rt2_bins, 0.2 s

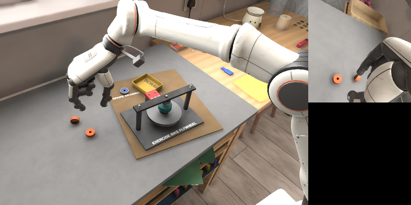R 647 363 112, -1 0 -100, 20 98 0, 26, tips 21 33 176, 22 100 178, 9 61 105, -14 57 94, -30 55 85. Base. Camera 125 488 641, 59 -40 -70, -50 -86 7

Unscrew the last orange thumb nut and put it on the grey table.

0 137 135 122 128 128 119 210 128 128 128 128 128 128 128 128 127 128 128 128 128 128 128 128 128 128
